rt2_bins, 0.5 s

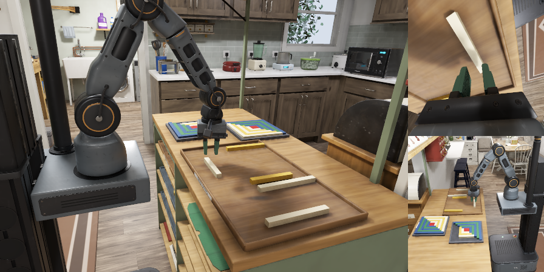R 427 27 68, 0 0 -100, -95 30 0, 26. Base. Camera 103 -757 435, 33 88 -35, 94 -35 2

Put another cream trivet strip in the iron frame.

0 123 98 116 128 127 180 185 128 128 128
